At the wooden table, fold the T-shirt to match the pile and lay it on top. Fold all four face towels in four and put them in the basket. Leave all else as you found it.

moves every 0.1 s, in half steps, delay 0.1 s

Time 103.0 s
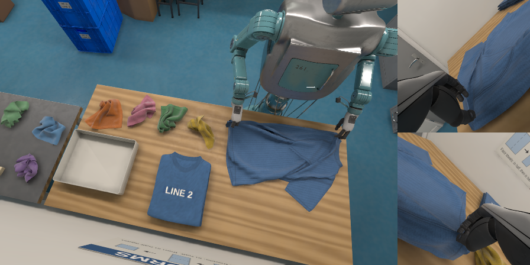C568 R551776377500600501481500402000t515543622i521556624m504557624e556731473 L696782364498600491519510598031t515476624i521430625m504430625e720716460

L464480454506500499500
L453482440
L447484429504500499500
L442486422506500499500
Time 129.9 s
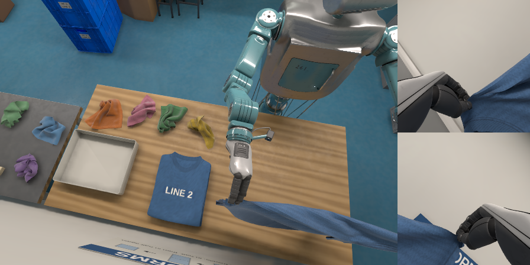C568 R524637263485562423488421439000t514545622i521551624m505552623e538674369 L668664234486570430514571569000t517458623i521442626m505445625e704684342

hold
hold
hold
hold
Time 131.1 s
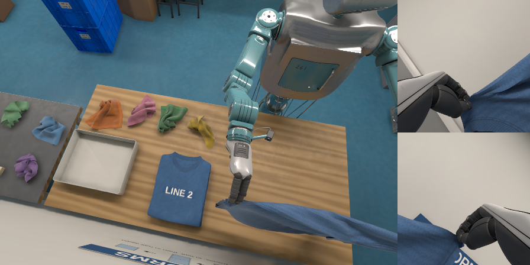C568 R524637263485562423488421439000t514545622i521551624m505552623e538674369 L668664234486570430514571569000t517458623i521442626m505445625e704684342

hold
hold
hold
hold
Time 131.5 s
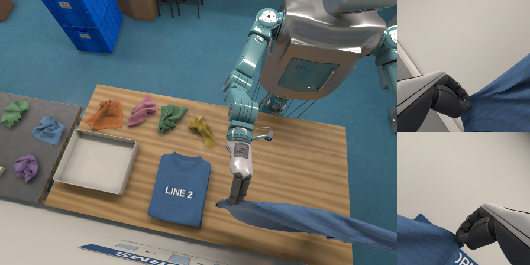C568 R524637263485562423488421439000t514545622i521551624m505552623e538674369 L668664234486570430514571569000t517458623i521442626m505445625e704684342

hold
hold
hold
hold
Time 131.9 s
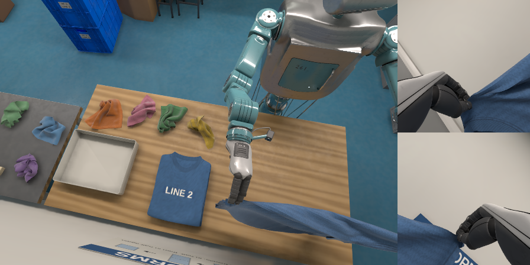C568 R524637263485562423488421439000t514545622i521551624m505552623e538674369 L668664234486570430514571569000t517458623i521442626m505445625e704684342

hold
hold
R502506510502500500500 L504506509
R504516520506500499500 L508514521502500500500
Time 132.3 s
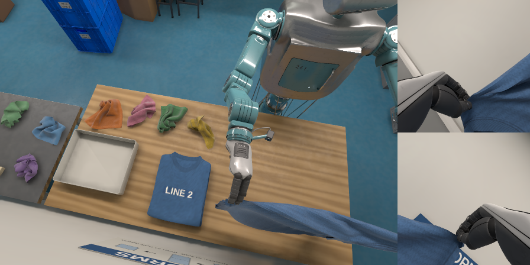C568 R524637263485562423488421439000t514545622i521551624m505552623e538674369 L668664234486570430514571569000t517458623i521442626m505445625e704684342

R504528532508500498500 L512524532
R508534539508500498500 L512530540504500499500
R509538543510500498500 L513534544e540534525
R507540544510500498500 L513534546504500499500
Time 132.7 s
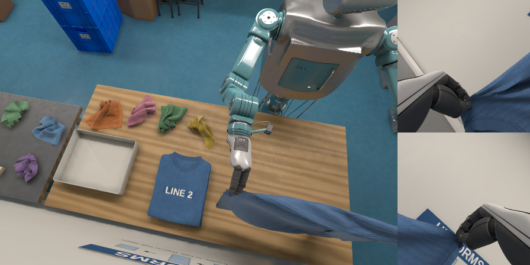C568 R526643270485566426488425435000t514545622i521551624m505552623e536681371 L671670241487572432514570570000t517458623i521442626m505445625e709690345

R509540543510498498500 L511536545506500499500
R509542543508496498500 L511538543508500500500
R507540544506496499500 L509538543510500498500
R507542544506494499500 L509538543510500498500
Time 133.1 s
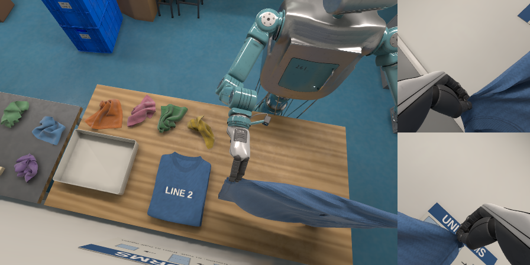C568 R527652280487570430488429431000t514545622i521551624m505552623e532690376 L673678251487575435514567573000t517458623i521442626m505445625e716696351

R509540543506494499500 L509538543510500498500
R508540541506494499500 L508540541510500498500
R506540542506492499500 L508542541510500498500
R508542541506492499500 L508542541510500498500
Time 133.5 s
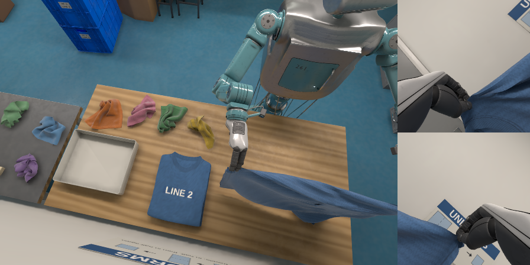C568 R529661289491573432491431428000t514545622i521551624m505552623e529698382 L675686260489579440515561577000t517458623i521442626m505445625e722701356

R507542544506494499500 L508542541510500498500
R509542543506494499500 L508542541510500498500
R508540541506494499500 L510542541510500498500
R506540542506494499500 L508542541510500498500
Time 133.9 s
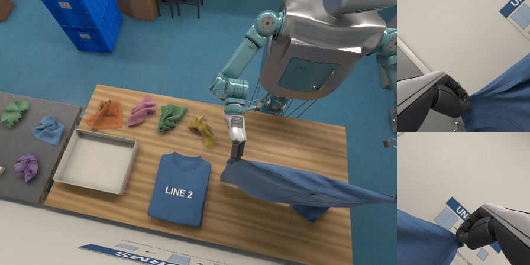C568 R531670298494575434494434425000t514546622i521551624m504552624e526706390 L677696269489583445516556581000t517458623i521442626m505445625e727705362

R508542541504492499500 L508542539510500498500
R508542541504492499500 L508542539510500498500
R508542541506494499500 L510542541510500498500
R507542544506496501500 L510542541508500498500
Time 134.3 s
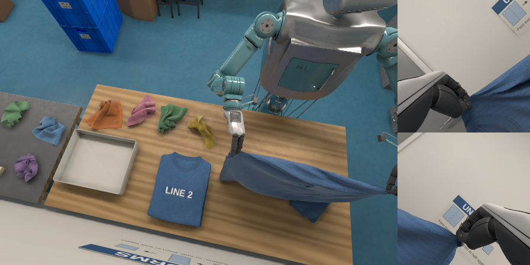C568 R533679307498577436497436423000t514546622i521551624m504552623e525713399 L678705278491587451517550585000t517458623i521443626m505445625e732708369

R509542543504496501500 L508542541508500498500e527504533
R508540541504496499500 L508540541506498499500
R506540542504496499500 L509540543506500499500
R508542541 L509540543506500499500
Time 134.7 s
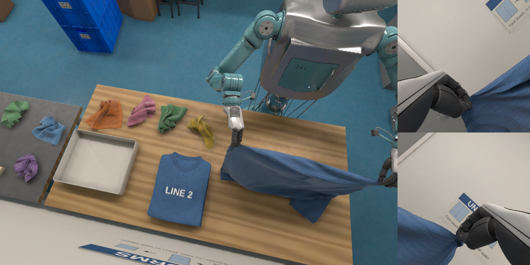C568 R534688316500579439500439421000t514546622i521551624m504552623e524719409 L680714287491589455517546587000t517458623i521443626m505445625e737709376

R509542543502498500500 L508540541508500498500
R509542543504496499500 L508540541506500499500
R508542541 L508542541506500499500
R508542541504498499500 L508542541506500499500
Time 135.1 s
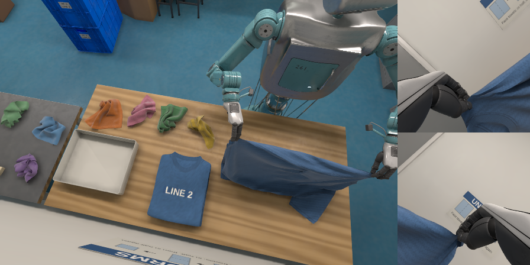C568 R536697325501580440501440420000t514546622i521551624m504552623e524724421 L682723296492591459517542589000t517458623i521443626m505445625e741711384

R509542543504496501500 L508540541508500498500
R509542543504496501500 L508542541508500498500
R506542542 L508540541506500499500
R508542541504498499500e522514559 L508542541506500499500
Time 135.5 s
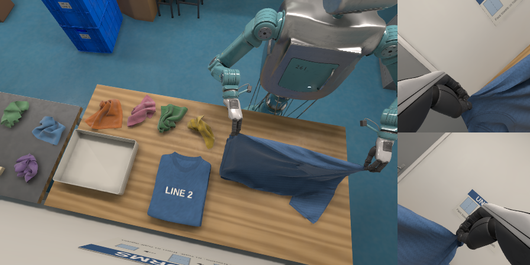C568 R538706334502582442503442418000t514546622i521551624m504552623e527727434 L684731305493593463518538591000t517458623i521443626m505445625e744711393

R508542541504496499500e524510558 L508542541505500497500
R508542541504498499500e522506561 L508542541506500499500
R508542541504498501500e520502559 L508542541506500499500
R508544541506500501500 L508544541
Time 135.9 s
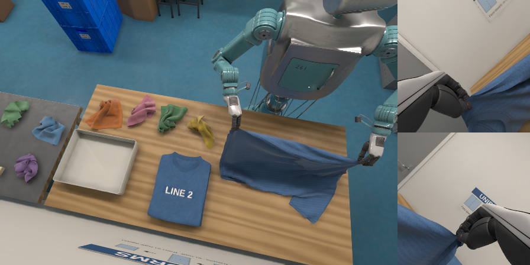C568 R540715343503583444504444417000t514546622i521551624m504552623e531730447 L685740314493594467518534592000t517458623i521443626m505445625e747711401

R508542541508500500500 L508544541504500499500
R508542541508500500500 L508544541506500499500
R508542539506500501500 L508544541
R506544540506500501500 L508544541504500499500
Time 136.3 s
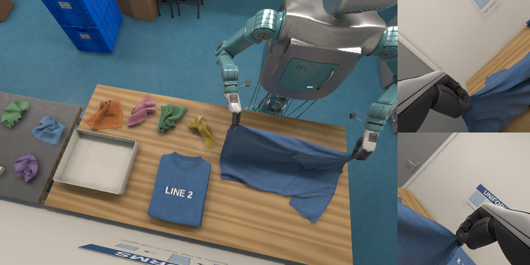C568 R542724352503586448505448414000t514546622i521551624m504552623e536729460 L687750323494595470518531593000t517458623i521443626m505445625e748711410

R506544540506500501500 L508544541504500499500e501498538
R508544539506500499500 L510546541504500499500e499496537
R508544539506500499500 L510546541506500499500
R508544541506500501500 L508544541
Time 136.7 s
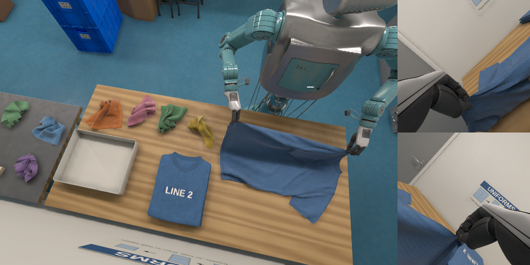C568 R543734361503588452504452412000t514546622i521551624m504552623e542727471 L689759332494596472519528594000t517458623i521443626m505445625e748711419

R508542541506500501500 L508542539504500499500
R508542541508500500500 L508542539504500499500
R506544542508500500500 L508540539505500497500
R506544540508502500500 L508540539
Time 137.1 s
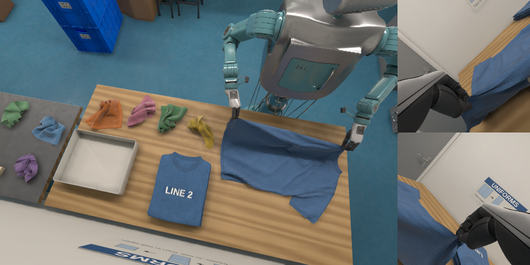C568 R545743370502590456505456410000t514546622i521552625m504552623e547722482 L691769341495597475519525595000t517458623i521443626m505445625e746712427

R508544539510504500500 L507540537504500499500
R508544539512504500500 L508540539506498499500
R508544539512504500500 L507538537506498499500
R508544539510504500500 L507538537506500499500
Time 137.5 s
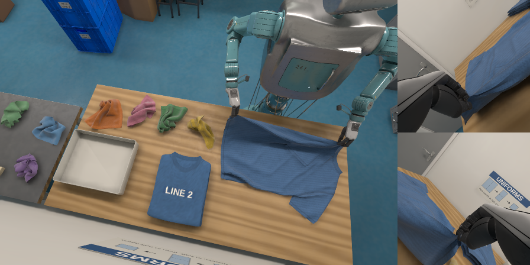C568 R546752378501593463502463407000t514546622i521552625m504552623e552717489 L692777349496598478518522596000t517459623i521443626m505445625e743712435

R508544539510504500500 L510538539
R508544539511504502500 L507536537504500499500
R505544538513506502500e534490516 L507536537506500499500
R505544538512506500500e531490514 L507536535506500499500e493496518
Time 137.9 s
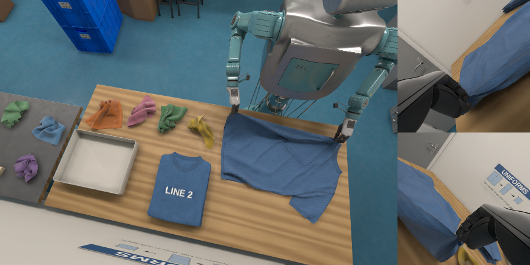C568 R548762387500595470499470405000t514546622i521552625m504552623e557713494 L694785357497598482519519596000t517459623i521443626m505445625e740712442

R507540533510504500500e523490512 L507534533504500499500
R506534531508502500500i498476486e516490511 L505528527504500499500
R505524524506502499500 L504520522
R503518516506502499500 L503514516502500500500
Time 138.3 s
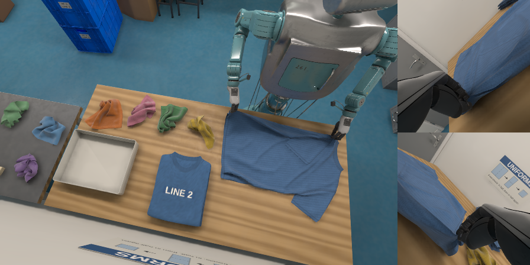C568 R549770394499597477497476403000t514547622i521552625m504552623e562711497 L695791364498599485519516597000t517459623i521443626m505445625e738712445

R502510508
L500502502
hold
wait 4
R498500490504504499500
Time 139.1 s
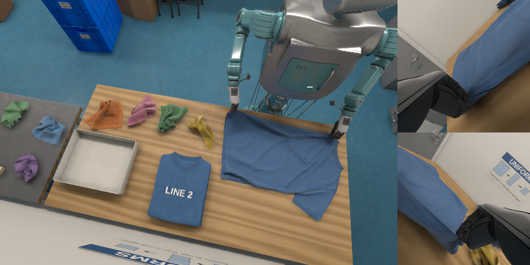C568 R549772396499598478496478402000t514547622i521552625m504552623e563711497 L695793365498599485519515597000t517459623i521443626m505445625e738712447

R496500480508506500500e510528478
R496502470512508500500e506540466
R495504464518512498500e497548456
R493506463520514498500e491552447
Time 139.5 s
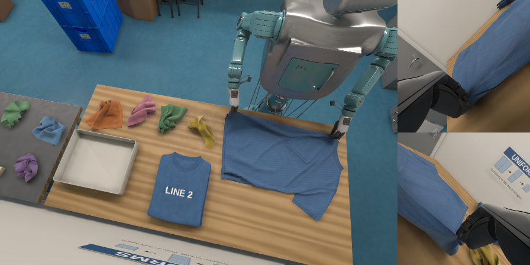C568 R548772392499599483492483402000t514547622i521552625m504552624e564716493 L695793365498599485519515597000t517459623i521443626m505445625e738712447

R493508463520514498500e481548445
R493510463518512497500e473542444
R493510463518508497500t507530481e476540442
R493512465516504499500e480536441
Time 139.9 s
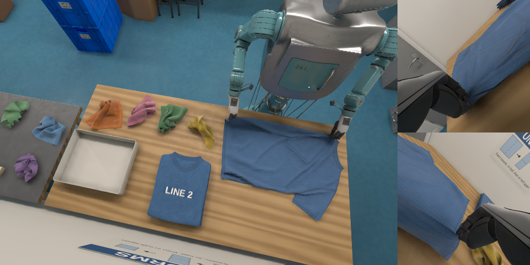C568 R547774385500600497482498402000t513549621i521553625m505549622e561726481 L695793365498599485519515597000t517459623i521443626m505445625e737712447

R493516467516502499500t507530481
R491520467516500497500
R494524469516500497500
R494526471516500497500
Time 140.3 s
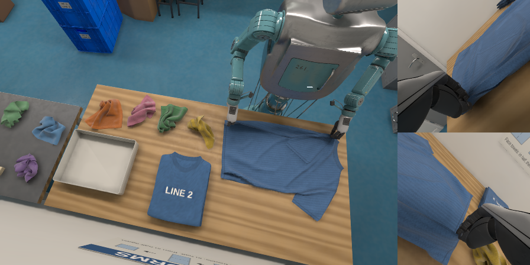C568 R546777378502600510481510402000t513549621i521553625m505550622e556733469 L695793365498599485519515597000t517459623i521443626m505445625e738712447

R495526473514500497500
R495528474512500498500
R495528476510500498500
R496530478508500498500
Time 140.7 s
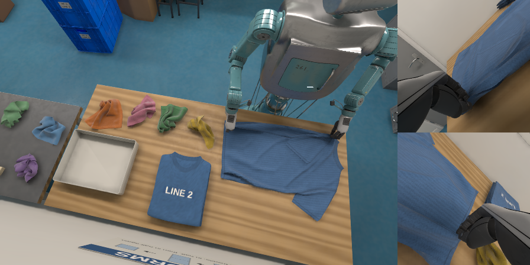C568 R544783373504598520481520404000t513549621i521553625m505550622e554736458 L695793365498599485519515597000t517459623i521443626m505445625e738712447

R496530480508500498500
R497530482508500498500
R499526486506500499500
R500520490504500499500
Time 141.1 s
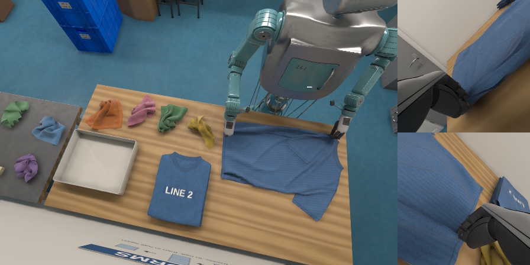C568 R544789369505596526481527406000t513549621i522553625m505550622e553738450 L695793365498599485519515597000t517459623i521443626m505445625e738712447

R499514494502500500500
hold
hold
R500500500
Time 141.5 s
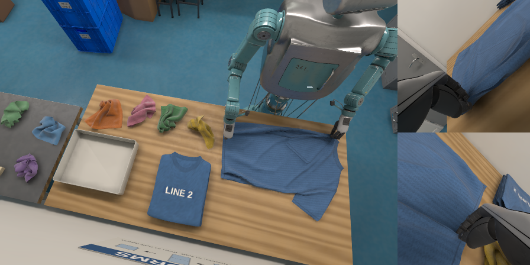C568 R544793367505596528481529406000t513549621i522553625m505550622e553738448 L695793365498599485519515597000t517459623i521443626m505445625e738712447

hold
Rt507528483
Rt505520489i498481491m500495498 Lt502471486i499522490m499510495
Rt503503499i499493497m500502501 Lt500489496i500510496m499504498
Rt502489503i500502500m500506503 Lt499502500i500502499m499499500
Rt502487503i500503500m500506502 Lt499504500i501501499
Rt502485504i499503500 Lt498504501m500499500
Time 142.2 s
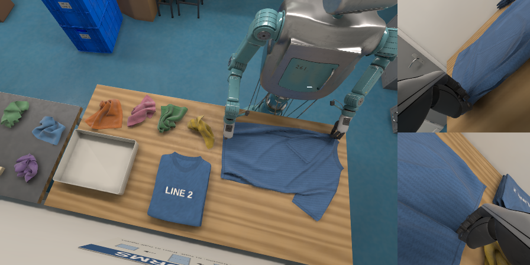C568 R544793367505596528481529406000t513549621i522554625m504552624e553738448 L695793365498599485519515597001t516460624i521443626m504444625e738712447

Rt502487503i499502500m500504501 Lt498505500i500498500m500497500
Rt500493501i500504500m500505500 Lt498506500i500495500m500495500
Rt500498500 Lt500504500m500496500
Rm500503500 Lt500501500i500498500m500498500
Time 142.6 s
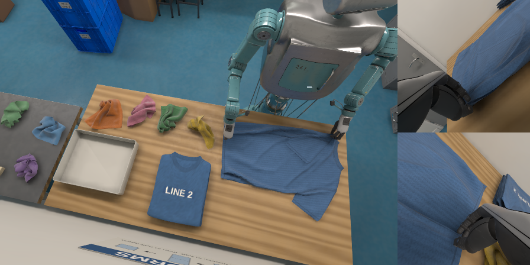C568 R544793367505596528481529406010t516532625i521558625m504558625e553738448 L695793365498599485519515597009t515466624i521442625m504441625e738712447

Rt500500499i500502500m500502500 Lt501502500i500497500m500497500
Rt500496500i500505500m500505500 Lt501503500i500496500m500496500
hold
Ri500503500 Lt500502500
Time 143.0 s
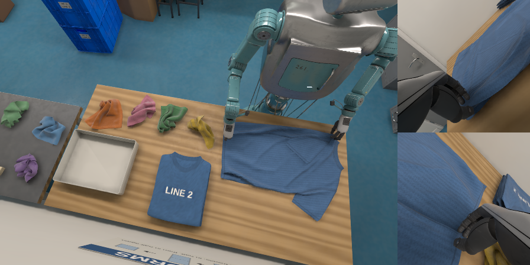C568 R544793367505596528481529406015t515532624i521562625m504562625e553738448 L695793365498599485519515597016t515469624i521438625m504437625e738712447

Rt500498500i500502500m500502500 Lt500503500i500497500m500498500
Rt500497500i500503500m500503500 Lt500504500i500497500m500497500
Rt500497500 Lt500503500
hold
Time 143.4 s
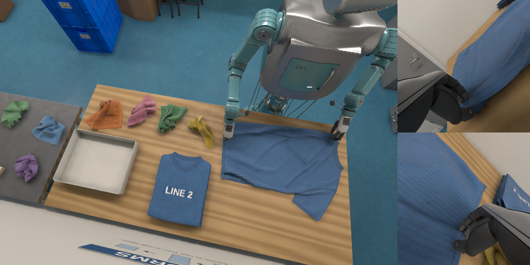C568 R544793367505596528481529406022t515528625i521566625m504566625e553738448 L695793365498599485519515597023t515472624i521434625m504434625e738712447

Rt500498500i500502500m500502500 Lt500502500i500498500m500498500
R502502500t500498500
hold
hold
hold
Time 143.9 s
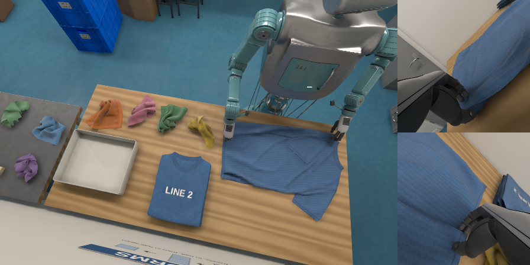C568 R544793367505596528481529406029t515525625i521569625m504569625e553738448 L695793365498599485519515597029t515475624i521431625m504431625e738712447

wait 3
R500486500 L500488500502500500500
R500472500496500501500 L500474500
R500458498492500502500 L499460496504500501500
R499452496490500502500 L499452494506500501500
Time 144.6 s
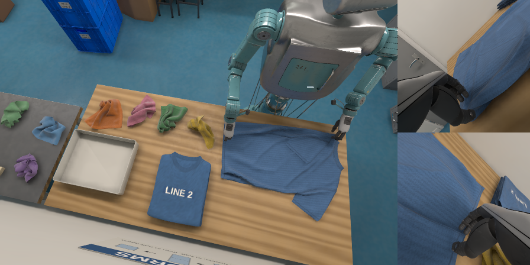C568 R544789367505596526481527406029t515525625i521569625m504569625e553738448 L695789365498599486519514597029t515475624i521431625m504431625e739710446

R498452492490500502500 L498450492506500499500
R500454490490500502500t500498500i500502500m500502500 L496456491506500499500t500501500i500499500m500499500
R499460484492500502500 L492462481506500499500
R498464478492500502500t500498500i500502500m500502500 L488464468504500499500t500502500i500498500m500498500
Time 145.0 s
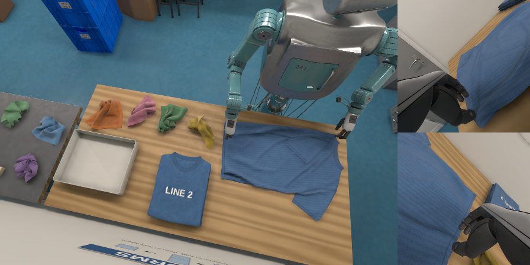C568 R544779365504598519481520404031t515524625i521570625m504570625e552738450 L695779363498600491519509598030t515476624i521431625m504431625e746705442

R498466470492500502500t500498500i500502500m500502500 L480466451504500499500
R499468464490500502500t500497500i500502500m500502500 L475468436504500499500t500502500i500498500m500498500e509522421
R497470456490500502500i500502500m500502500 L468470423504500499500
R499472451492500502500i500502500m500502500 L464472413504500499500t500502500i500498500m500498500
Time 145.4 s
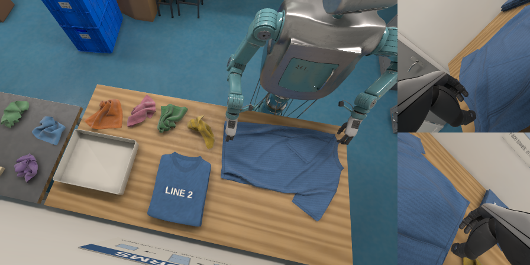C568 R543772358502599513481513403035t515522624i521572625m504572625e551738446 L690772352499600494519507598034t515478624i521429625m504429625e749707429

R498474449492500502500t500498500i500502500m500502500 L461472406504500499500
R498476447492500502500t500498500i500502500m500502500 L460474400504500499500t500502500
R497478445490500500500t500498500i500502500m500502500 L459474398504500501500
R497478444490500500500t501498500i500502500m500502500 L457476398504500501500t500502500i500499500m500499500
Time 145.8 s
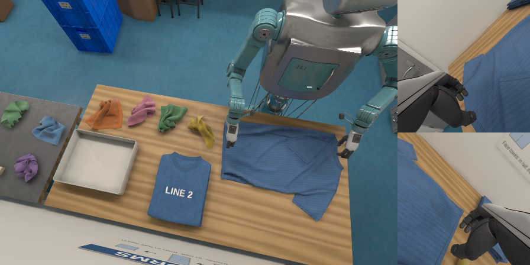C568 R543766347501600507481507402040t515519624i521574625m504574625e550739437 L682767332500600497519503598037t515479624i521427625m504427625e743717409

R497480445490500502500t501498500i500502500m500502500 L460478402504500499500
R496482448492500502500 L463480407
R497484452494500501500 L466482413500500500500
R497484452t500499500 L467482417
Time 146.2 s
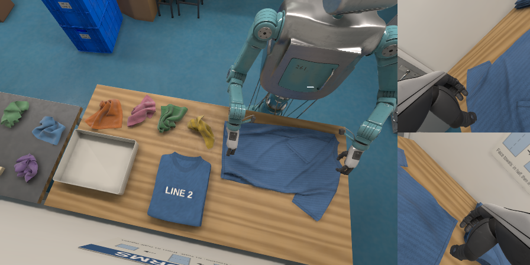C568 R542762335501600501480501402044t515518624i522576625m504577625e550738427 L674763312500600500519500598039t515481624i522426625m504426625e731723390

R497484452 L468484419
R497484452 L470484418
R497486452 L470486418
R496488450e491480453 L470486418
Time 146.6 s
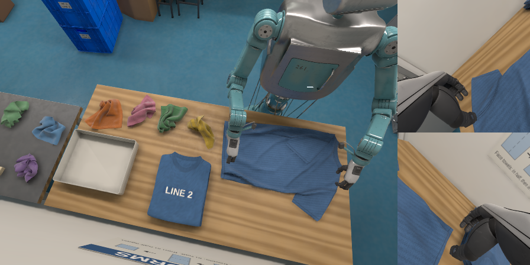C568 R541759325500600500481501402044t515517624i522577625m504577625e549736417 L667759294500600500519500598039t515481624i522426625m504426625e719723376

R496488450e479476455 L470486418
R496488450 L469486416
R494490450 L469490416
R496490450 L470492418
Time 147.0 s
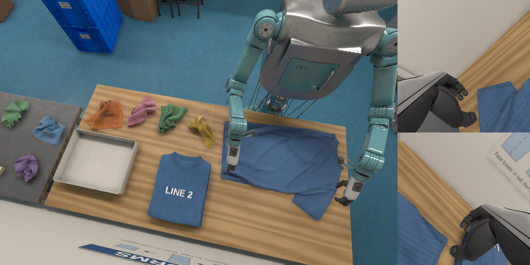C568 R540757314500600501481501402045t515517624i522577625m504577625e547731407 L661757277500600500519500598039t515481624i522426625m504426625e707718363

R497492454 L473492426
R496494460 L477494435
R498496470 L484496450
R498496478e491486484 L489498465
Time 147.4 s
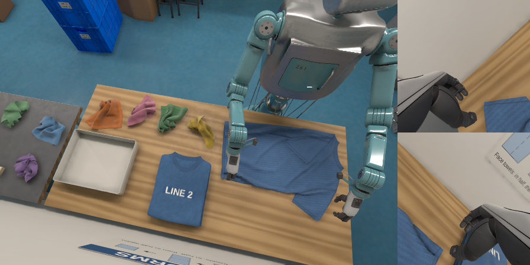C568 R540755305500600501481501402045t515517624i522577625m504577625e547726398 L655755262500600501519499598039t515481624i522426625m504426625e693709352

Re488490492 L495500483
R498500498 L499500494500500500500
L500500500
hold
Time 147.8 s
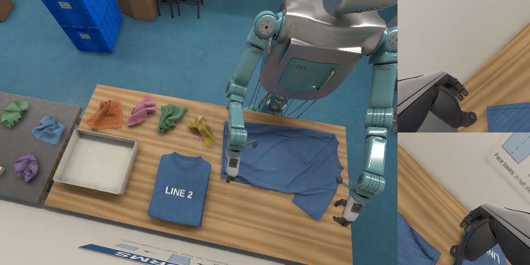C568 R539755303500600500481500402045t515517624i522577625m504577625e546724396 L654755258500600500519500598039t515481624i522426625m504426625e688704348

L500502500
R500508500e500508498 L500510500e502510500
R500524500e498524498 L500522500e500528500
R500540500e498538498 L500538500e498548500
